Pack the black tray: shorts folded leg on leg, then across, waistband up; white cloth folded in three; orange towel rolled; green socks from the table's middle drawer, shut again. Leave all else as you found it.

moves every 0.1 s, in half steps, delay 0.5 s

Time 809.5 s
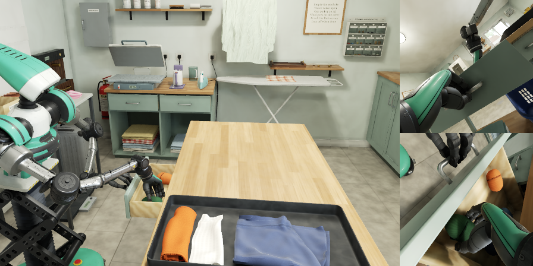C522 R447719573522590462514535593058t515504625i521577625m504576625r487573622l472590609e378662509 L415715600584554494446584507000t516459624i521447625m504448625r488445621l472446610e351674682

Rt501511499i500494499m500495499r500498500 Li499509496
Ll501506498
Rt501511500i500494499m500494499r500497500
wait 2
R498486504r500497499
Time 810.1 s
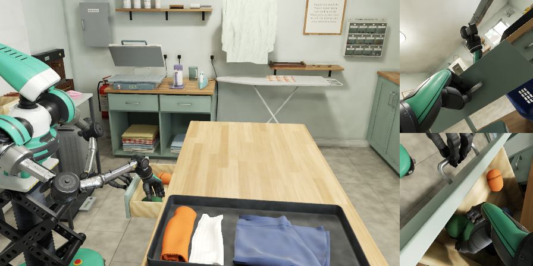C522 R447719573522590462514535592054t515506625i521575625m504574625r487571622l472590609e378662509 L415715600584554494446584507000t516459624i521447625m504448625r488445621l472446609e351674682

R496474506
R494456508
R494446506
R494440506502500500500
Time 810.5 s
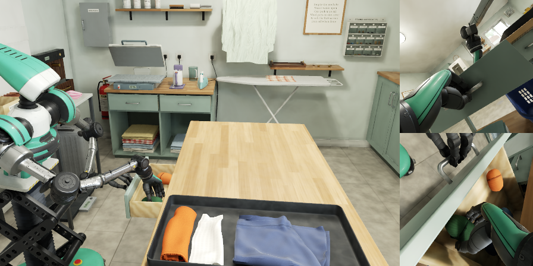C522 R447719573522590462514535593052t515506624i521573625m504573625r487569622l472590609e378662509 L415715600584554493446584507000t516459624i521447625m504448625r488445621l472447609e351674682

R496442502504500500500t499512499i500494499m500495499r500499500
R496440500506498500500
R496440498506498500500
R496438500506498500500 Lr500504498
